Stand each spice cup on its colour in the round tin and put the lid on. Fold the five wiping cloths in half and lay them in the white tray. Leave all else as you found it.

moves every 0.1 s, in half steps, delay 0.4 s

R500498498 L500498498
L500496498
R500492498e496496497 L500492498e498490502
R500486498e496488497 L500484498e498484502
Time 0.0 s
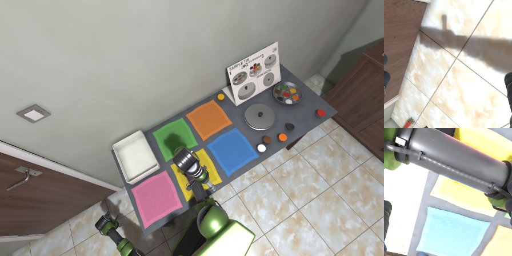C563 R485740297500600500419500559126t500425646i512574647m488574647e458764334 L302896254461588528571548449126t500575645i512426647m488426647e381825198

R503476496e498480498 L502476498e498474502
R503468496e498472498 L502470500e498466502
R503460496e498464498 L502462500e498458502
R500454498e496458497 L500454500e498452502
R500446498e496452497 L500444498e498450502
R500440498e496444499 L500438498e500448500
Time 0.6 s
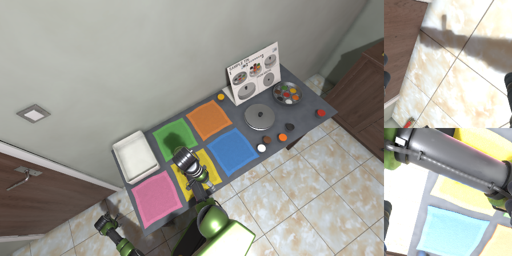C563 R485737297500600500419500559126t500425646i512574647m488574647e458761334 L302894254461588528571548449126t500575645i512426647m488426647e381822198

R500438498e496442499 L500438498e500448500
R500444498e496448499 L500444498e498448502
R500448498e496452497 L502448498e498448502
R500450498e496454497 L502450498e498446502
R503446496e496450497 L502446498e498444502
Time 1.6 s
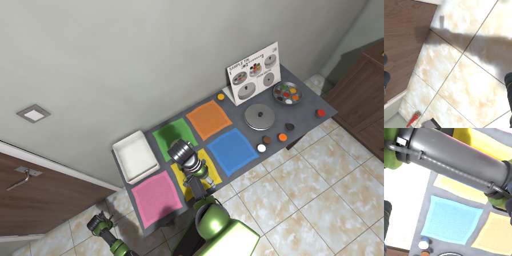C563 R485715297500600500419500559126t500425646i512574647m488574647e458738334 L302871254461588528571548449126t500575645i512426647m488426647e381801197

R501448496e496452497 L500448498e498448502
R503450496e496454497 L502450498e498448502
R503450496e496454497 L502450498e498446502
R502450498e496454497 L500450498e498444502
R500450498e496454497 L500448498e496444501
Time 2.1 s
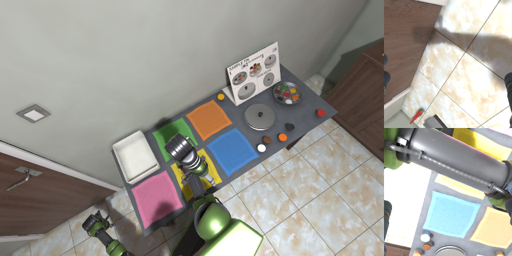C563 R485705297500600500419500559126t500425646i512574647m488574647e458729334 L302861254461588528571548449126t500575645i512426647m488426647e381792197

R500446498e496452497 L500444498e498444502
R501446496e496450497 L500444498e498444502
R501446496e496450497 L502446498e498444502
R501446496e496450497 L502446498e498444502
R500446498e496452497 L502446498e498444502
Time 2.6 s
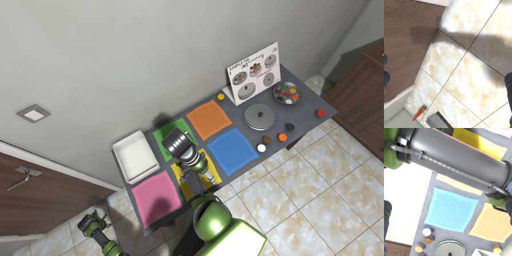C563 R485693297500600500419500559126t500425646i512574647m488574647e458716334 L302849254461588528571548449126t500575645i512426647m488426647e381779197

R502448498e496452497 L500448498e495444503
R502450498e496454497 L500450498e495444503
R503448496e496452497 L500448498e495444503
R501444496e496450497 L500444498e498444502
R501446496e496450497 L500446498e498444502
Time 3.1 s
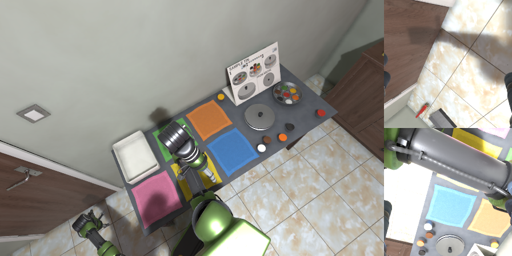C563 R485682297500600500419500559126t500425646i512574647m488574647e458707334 L302839254461588528571548449126t500575645i512426647m488426647e381770197

R501448496e496452497 L502446498e498444502
R500448498e496452497 L502446498e498444502
R502448498e496452497 L500446498e497444504
R502448498e496452497 L500448498e495444503
R503448496e496452497 L500446498e495444503
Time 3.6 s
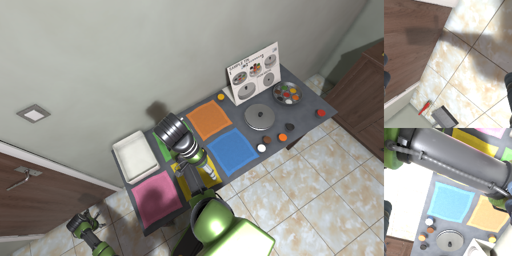C563 R485671297500600500419500559126t500425646i512574647m488574647e458695334 L302827254461588528571548449126t500575645i512426647m488426647e381758197

R501446496e496450497 L500446498e498444502
R501446496e496452497 L502446498e498444502
R501446496e496452497 L502448498e498444502
R501446496e496452497 L502446498e498444502
R501448496e496454497 L500448498e495444503
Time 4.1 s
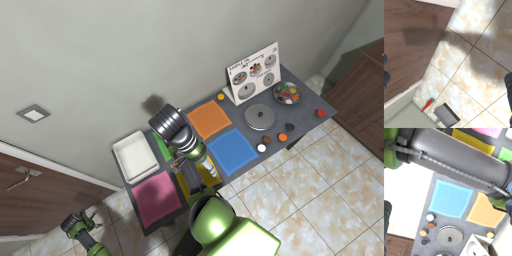C563 R485659297500600500419500559126t500425646i512574647m488574647e458682334 L302815254461588528571548449126t500575645i512426647m488426647e381745197

R502450498e496454497 L500450498e495444503
R502454498e496460497 L500454498e495444503
R502460498e496466497 L500460498e495444503
R501468496e496474497 L502466498e495452503
R501478496 L502476498e495466503
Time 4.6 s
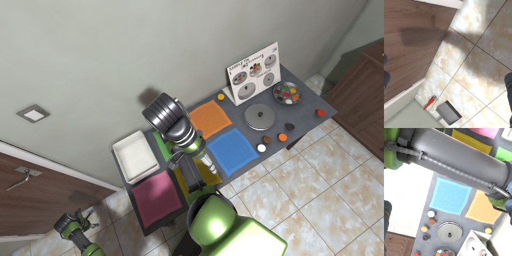C563 R485648297500600500419500559126t500425646i512574647m488574647e458671334 L302804254461588528571548449126t500575645i512426647m488426647e381734197

R501486496 L502484498e498480502
hold
hold
hold
hold
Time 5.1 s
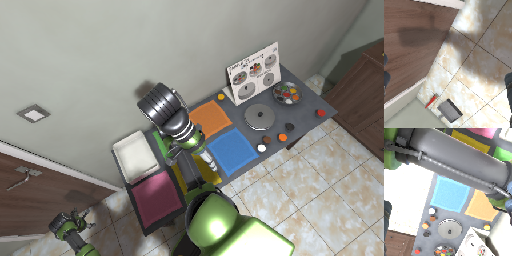C563 R485641297500600500419500559126t500425646i512574647m488574647e458665334 L302797254461588528571548449126t500575645i512426647m488426647e381726198

L501498496
R505500497500502498500
R507502497499504496500
R509504495495504491500
R513506496494506487500
R517510497493508483500
R521512497491510478500
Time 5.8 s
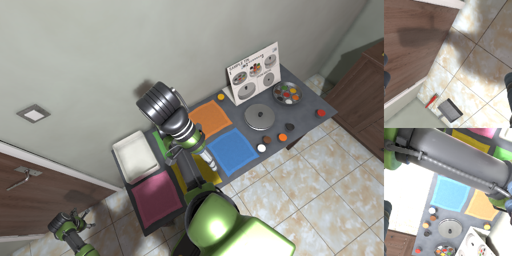C563 R485640297501600500419501559126t500425646i512574647m488574647e458665334 L302797254461588528571548449126t500575645i512426647m488426647e381725198

R523512496490512474500
R527512496491514470500
R531512495489514466500
R533510495490514462500
R535508498489512458500
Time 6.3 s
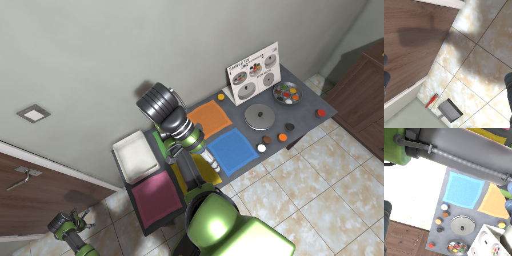C563 R489643297512599494424513563126t500425646i512574647m488574647e458670333 L302797254461588528571548449126t500575645i512426647m488426647e381725198

R539504498488510451500
R540502500488510447500
R540498502489508442500
R539492508490504438500
R537486512488500433500
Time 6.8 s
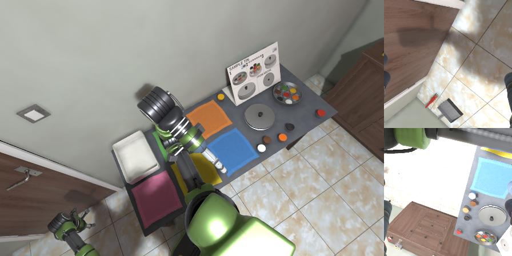C563 R497645296541590483439541568126t500425646i512574647m488574647e458687329 L302796254461588528571548449126t500575645i512426647m488426647e381725198

R534480518489496431500
R528476525489490427500
R523472534492484426500
R513470543490478423500
R502470553490470423500
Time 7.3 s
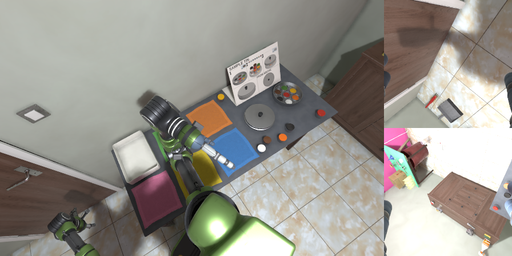C563 R506643298576560475467569565126t500425646i512574647m488574647e460707320 L302796254461588528571548449126t500575645i512426647m488426647e381725198

R490474563488464423500
R476478573488456423500
R461486581486448425500
R445498588483440428500
R430514592479434432500
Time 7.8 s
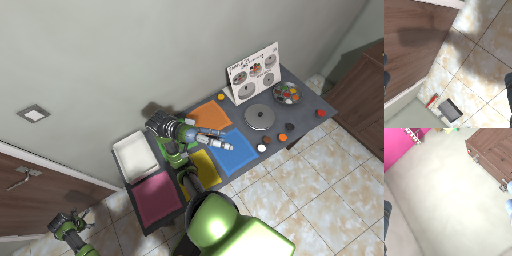C563 R509636308598513485498582557126t500425646i512574647m488574647e465724307 L302796254461588528571548449126t500575645i512426647m488426647e381725198

R418534594476428435500
R404554592471422441500
R393578588466418446500
R386602577461416453500
R381626562456414458500
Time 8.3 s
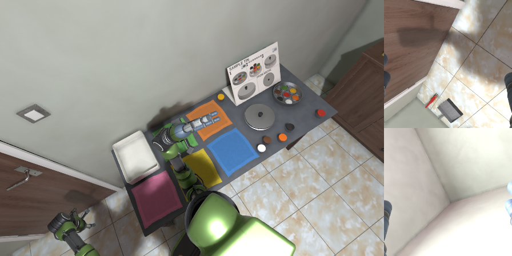C563 R498634327588461527521583552126t500425646i512574647m488574647e476742285 L302796254461588528571548449126t500575645i512426647m488426647e381725198

R379648545449412465500
R383668524442414470500
R382682503436410480500
R361680484431396501500
R329670464422384516500
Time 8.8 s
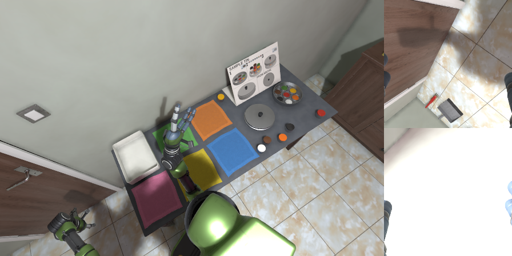C563 R469657348529454584523589540126t500425646i512574647m488574647e497751251 L302796254461588528571548449126t500575645i512426647m488426647e381725198

R299662437414378519500
R293656404411380512500
R308648370410386504500
R349624378430408483500
R395598412460434461500
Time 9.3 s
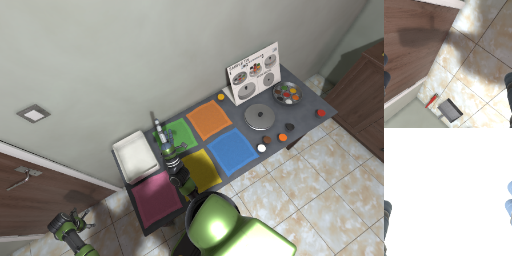C563 R439693346463496593507599507126t500425646i512574647m488574647e510749235 L302796254461588528571548449126t500575645i512426647m488426647e381725198

R429580450484452449500
R450574472495460442500
R466572482499464443500
R482568485499468443500
R494564487499470445500
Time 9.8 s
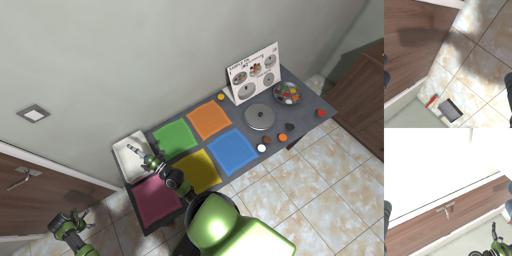C563 R404722323417540540527590466126t500425646i512574647m488574647e511749236 L302796254461588528571548449126t500575645i512426647m488426647e381725198

R504558488498472447500
R514554490498476449500
R521548493496478451500
R525542494495480453500
R531534495495482455500
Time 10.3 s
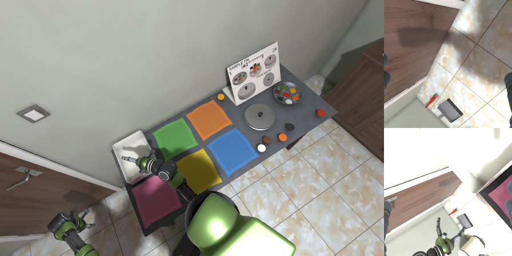C563 R398739319434572520568569476126t500425646i512574647m488574647e501751247 L302796254461588528571548449126t500575645i512426647m488426647e381725198

R533526495495484459500
R535522498496486461500
R535516498496488465500
R535512498495488467500
R535508499495490469500
